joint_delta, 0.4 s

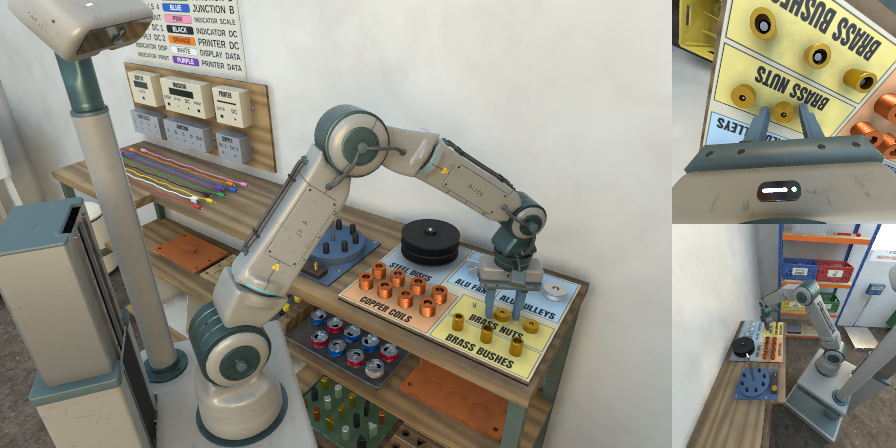R joints -11 32 -14 95 9 55 -72, 594 6 27, -1 0 -100, -91 42 1, 42. Torso joints 371. Base. Camera 78 -622 668, 23 84 -49, 96 -29 -4

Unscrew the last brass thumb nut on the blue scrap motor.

R497490498492497518509500 B500500500
